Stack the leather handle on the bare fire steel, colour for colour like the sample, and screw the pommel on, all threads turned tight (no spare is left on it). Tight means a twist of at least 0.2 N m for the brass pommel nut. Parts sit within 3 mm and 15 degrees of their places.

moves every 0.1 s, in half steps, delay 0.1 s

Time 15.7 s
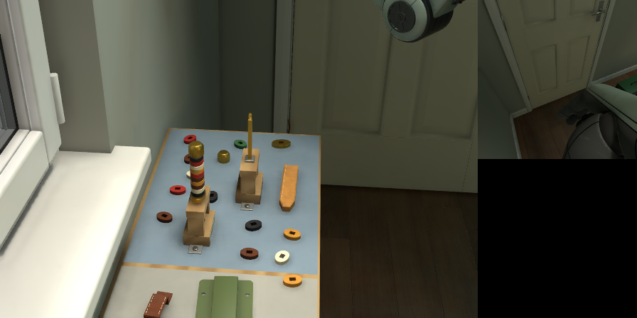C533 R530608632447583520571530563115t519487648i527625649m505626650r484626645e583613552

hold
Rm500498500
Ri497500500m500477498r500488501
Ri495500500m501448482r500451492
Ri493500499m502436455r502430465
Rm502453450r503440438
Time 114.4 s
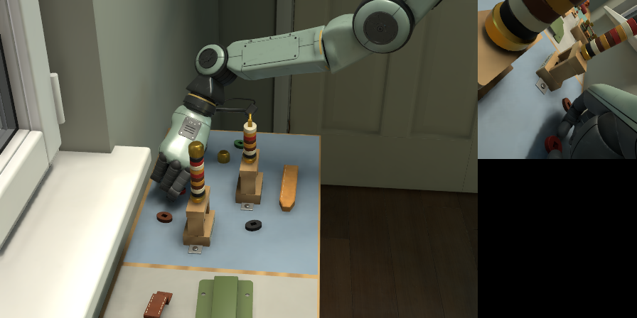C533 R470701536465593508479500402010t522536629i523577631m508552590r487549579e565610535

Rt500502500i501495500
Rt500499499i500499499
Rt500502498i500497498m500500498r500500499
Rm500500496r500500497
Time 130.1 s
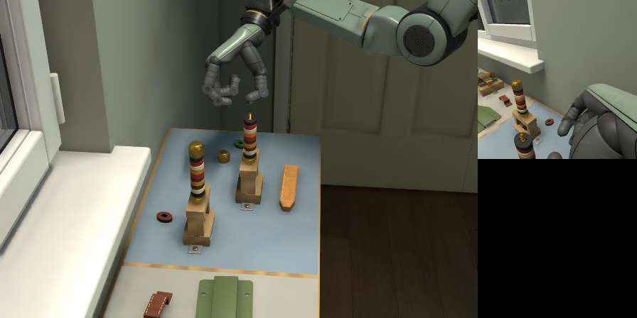C533 R503661548519579442405500469014t522533629i523579630m508552590r487548580e587619540

R500500500
hold
hold
Ri500501501
Rt500496506i499507509m499500507
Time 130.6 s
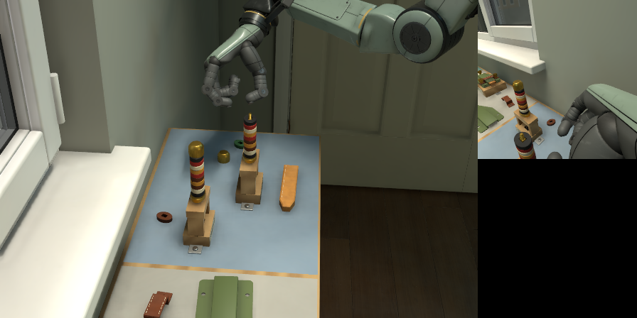C533 R503661548519579441405500469014t522533629i523579630m508552590r487548580e586618541

Rt500482517i500522519m498508531
Rt500466519i504536517m498539553
Rt499464512i505535508m500565550
Rt498472502i506518501m501558527
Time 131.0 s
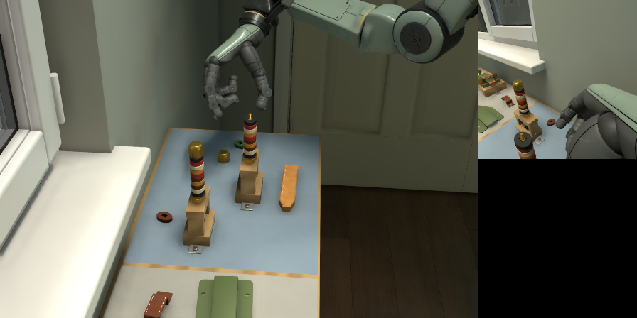C533 R503661548519579442405500469065t522508648i524610650m505573635r487548580e586618541

Rt497486499i505506500m503538506
Ri504503500m502516500
hold
R500498502t500503501i501497500m500496500
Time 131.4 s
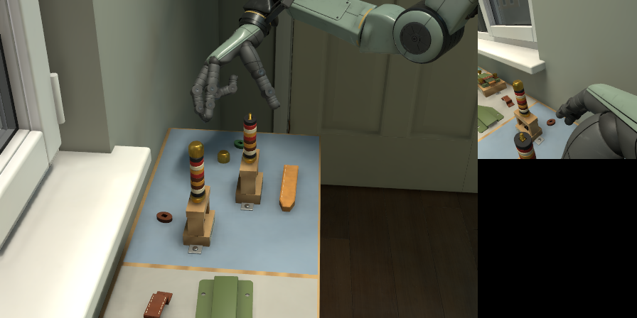C533 R503661548519579442405500469115t519488648i531624650m508624650r487548580e586618541

R499490504500494500500t500506501i500493500m500490499
R493488509502484502500t500510501i500491500m500489500
R484502518506472503500t500511500i500493499m500490500
R478524527513464506500t500511500i500493499m500490500
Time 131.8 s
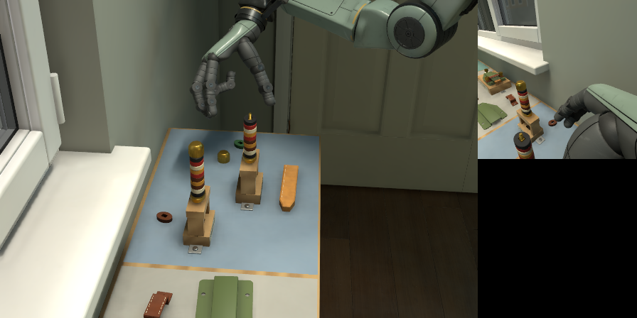C533 R502659550523580444408499461099t520496649i531614651m508615650r487548580e583617543

R471548536520460511500t500510500i500492500m500489500
R467564541527462517500t500510500i500490500m500489500
R465570541529464522500t500511500i500489500m500489500
R467572539530466528500t500511500i500489500m500489500
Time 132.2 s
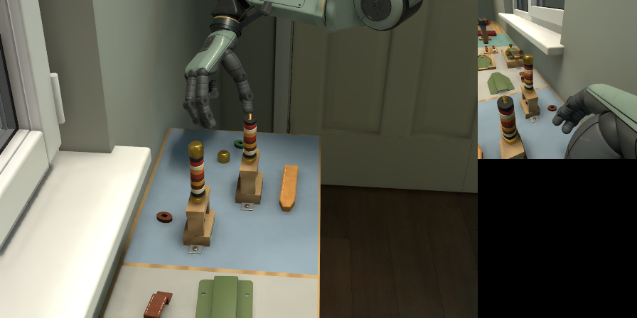C533 R496671559529589465423500436075t520509649i531603650m508601650r487548580e569607551

R471570536531470532500t500510500i500490500m500489500
R474564532529474532500t500510500i500490500m500489500
R481550525524478529500t500509500i500489500m500495500
R490536516520482526500t500509500i500494500m500495500
